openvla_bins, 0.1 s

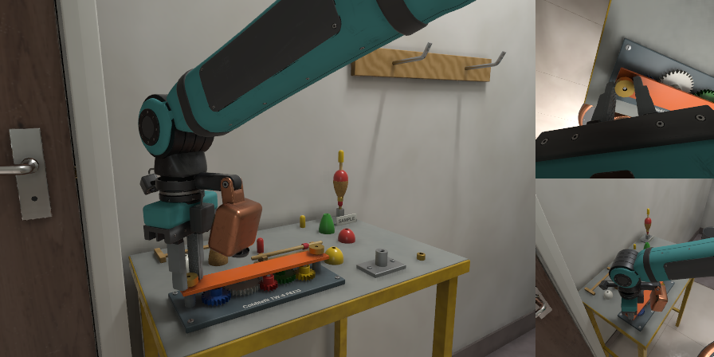R -120 146 519, 3 98 18, 45 -17 88, 27. Camera 289, -2 -98 -17

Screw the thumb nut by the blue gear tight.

128 128 128 128 128 128 85
